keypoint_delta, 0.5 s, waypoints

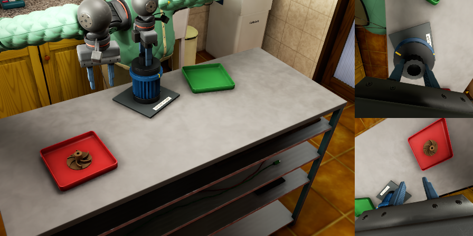R -199 575 880, 0 100 0, -93 0 -37, 44. L -89 630 1134, 0 100 0, 44 0 -90, 45. Camera 1658, 3 62 78, 100 -4 0

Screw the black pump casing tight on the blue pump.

R500500500 L498500502441500513564500485
